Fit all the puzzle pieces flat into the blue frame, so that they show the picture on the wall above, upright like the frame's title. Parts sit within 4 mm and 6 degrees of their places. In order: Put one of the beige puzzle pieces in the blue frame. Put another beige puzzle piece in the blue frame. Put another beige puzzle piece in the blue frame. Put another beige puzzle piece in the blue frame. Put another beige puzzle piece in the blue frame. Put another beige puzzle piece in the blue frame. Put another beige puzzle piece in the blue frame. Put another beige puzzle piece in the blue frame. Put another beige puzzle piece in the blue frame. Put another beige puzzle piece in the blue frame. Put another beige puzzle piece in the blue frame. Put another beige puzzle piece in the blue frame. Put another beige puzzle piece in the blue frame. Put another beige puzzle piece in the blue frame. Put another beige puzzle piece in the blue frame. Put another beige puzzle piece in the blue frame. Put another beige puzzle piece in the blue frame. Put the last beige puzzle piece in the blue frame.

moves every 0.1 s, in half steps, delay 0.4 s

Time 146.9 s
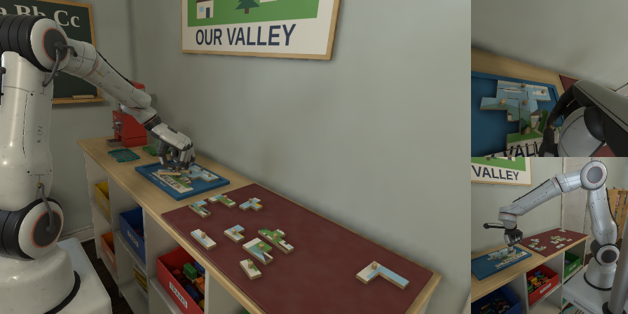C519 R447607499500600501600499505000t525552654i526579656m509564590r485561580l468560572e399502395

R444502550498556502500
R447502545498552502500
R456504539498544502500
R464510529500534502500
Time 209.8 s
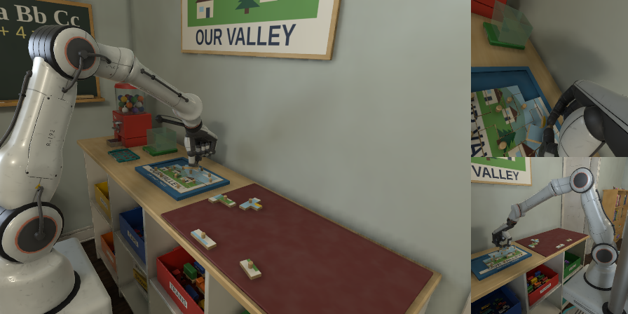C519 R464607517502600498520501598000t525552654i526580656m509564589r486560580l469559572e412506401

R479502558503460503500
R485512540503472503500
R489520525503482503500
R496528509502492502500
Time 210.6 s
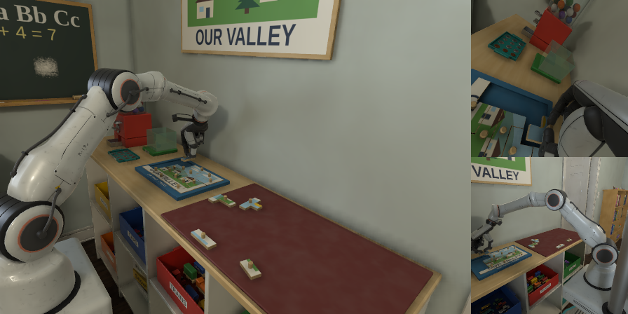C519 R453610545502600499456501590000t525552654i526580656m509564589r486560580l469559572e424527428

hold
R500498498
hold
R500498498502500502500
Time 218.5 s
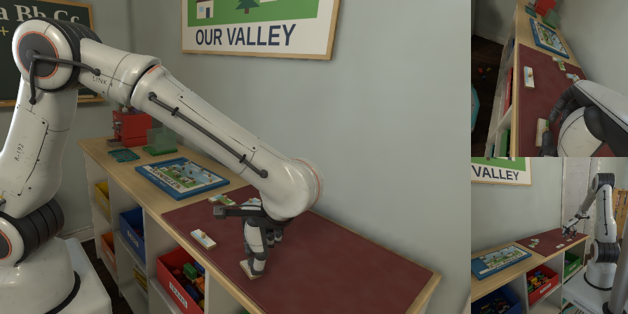C519 R513616382500600499488501599007t524546655i525588656m509561605r486557593l470555585e431506364

Rt500498500i500495500
hold
Rt500499500i500499500
Rt500503499i500499499l500500499
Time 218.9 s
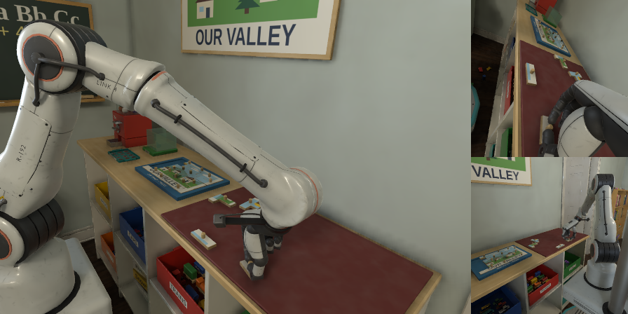C519 R513618382500600499488501599001t524550655i525584656m509561605r486557593l470555585e432507364

Rt501505498i501497498m500500496r499500496l500501497
Rt501507497i501495497l501501496
Ri501495498m500500495r500500496l501501496
Rm500500495r500500496l501501496
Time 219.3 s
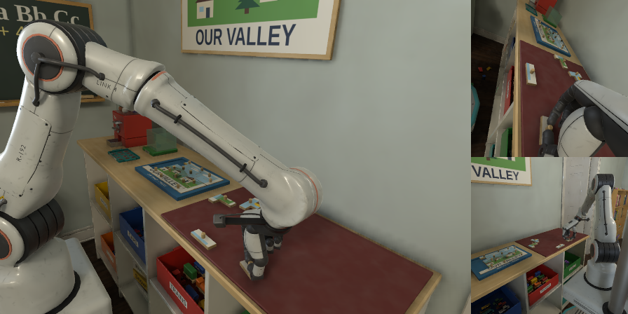C519 R513618382500600499488501599001t524549655i526581657m509561605r486557593l470555585e432507364

R498492500r500501496
R498484500i501495498m500500496r500501496l500501497
R498474500m500500496r500501496l500501497
R498466500
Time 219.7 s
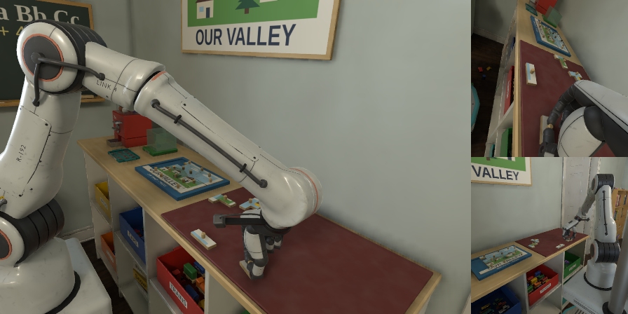C519 R513618382500600499488501599000t525551654i526580656m509562599r486557588l470556580e432507364

R495462505500502500500t500505499m500500496r500501496l500501497
R489462517500504500500
R477472536500508500500m500501497r499501497l500501497
R464480558500514500500
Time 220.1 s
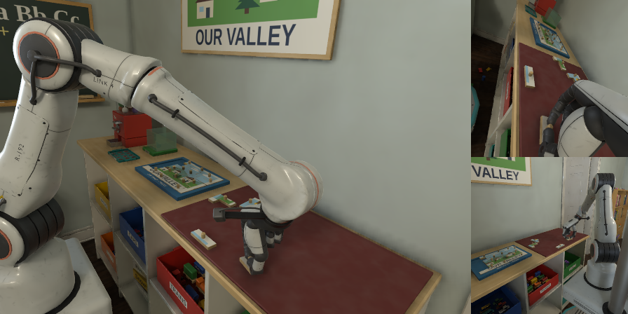C519 R513613382501600499488501599000t525552654i526580656m509562594r486558584l470558576e429506365

R450490577500520500500m500502498r499502498
R439494594500522500500
R433498604500524500500
R431498610502528500500
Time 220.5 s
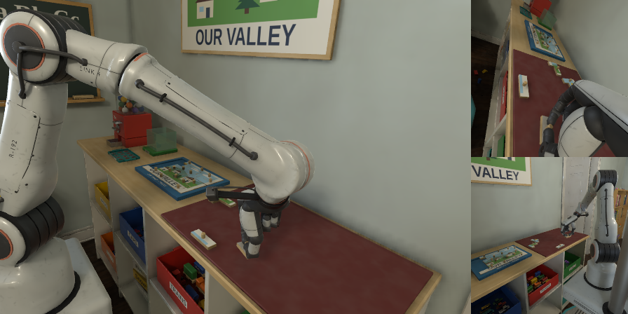C519 R510608388501600499493501600000t524552654i526580656m509562591r486559580l469559573e424503366

R429498611502528500500
R429498611504528499500
R427498613504528499500
R430500608504526499500
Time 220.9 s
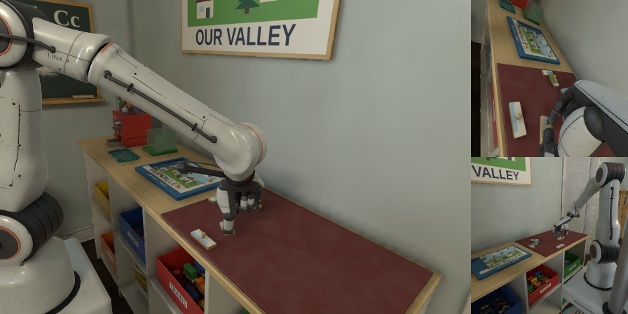C519 R495607412500600498514502599000t524552654i526580656m509564589r485561579l469559572e403499371

R437500601504524499500
R439498594504522499500
R447498584504520499500
R453498574504518499500
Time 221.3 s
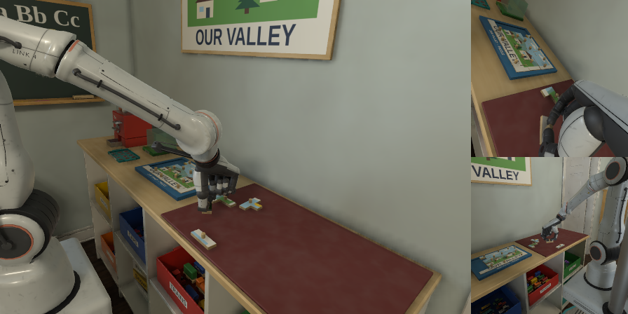C519 R480607436500600498534502594000t524552654i526580656m509564589r485561579l469559572e389498368

R458498567502516500500
R459498565502516500500
R461500562502516500500
R461498562502516500500
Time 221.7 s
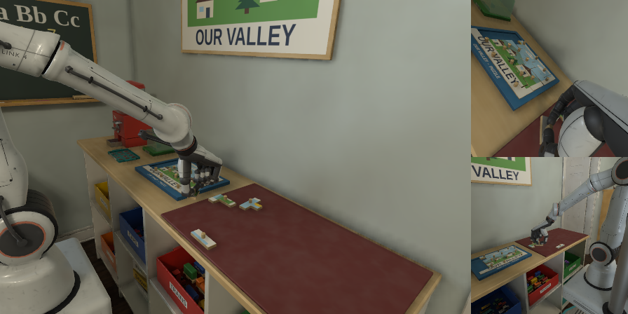C519 R470607453500600499547501588000t524552654i526580656m509564589r485561579l469559572e386499364

R463498562504514499500
R461498562504514499500
R459500565502516500500
R458498569502518502500
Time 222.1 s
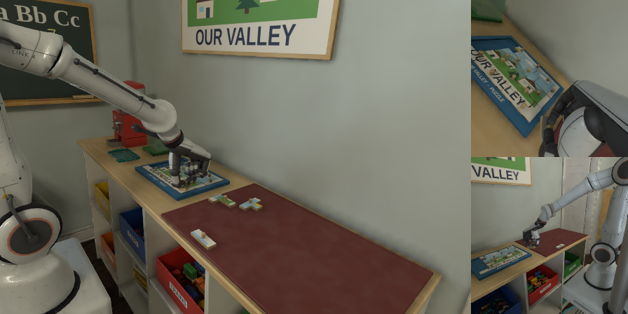C519 R460607469500600499558501581000t524552654i526580656m509564589r485561579l469559572e390499364

R454500576502520502500
R442500589502522500500
R435500603500526500500
R431498612502528500500
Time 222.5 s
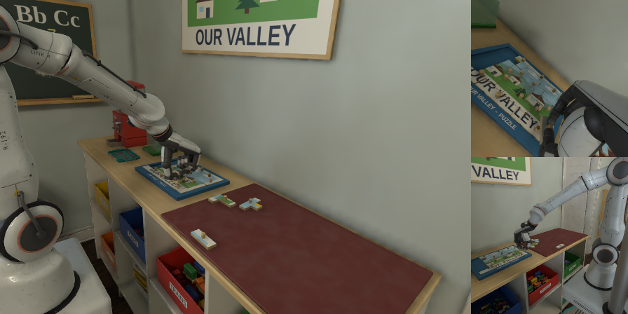C519 R451607484500600500568500574000t524552654i526580656m509564589r485561579l469559572e395498371

R433500612502526500500
R432500608502526500500
R437500601502524500500
R444500589502522500500
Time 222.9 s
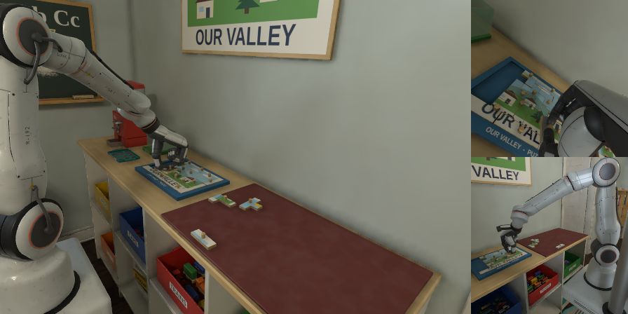C519 R440607503500600500579500561000t524552654i526580656m509564589r485561579l469559572e397499383

R456506570502518500500
R470516548502510502500
R483522526502506502500
R494528510
